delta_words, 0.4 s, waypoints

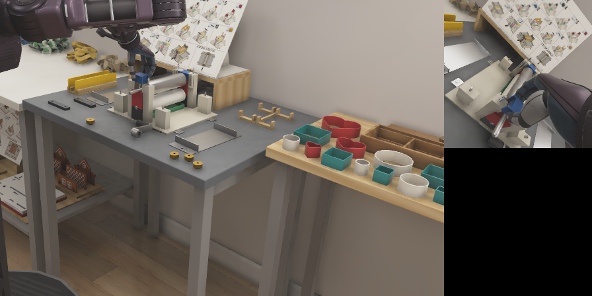R -220 444 1507, 1 100 0, 57 0 82, 24, tips 13 20 104, 18 57 105, 3 56 105, -10 56 102, -23 53 92. Base. Camera 1415, 3 40 91, 100 -8 0

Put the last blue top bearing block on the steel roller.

R down 10 ccw 1 close 15t498518495i500489497m500494498r500497499l500501500 B500500500
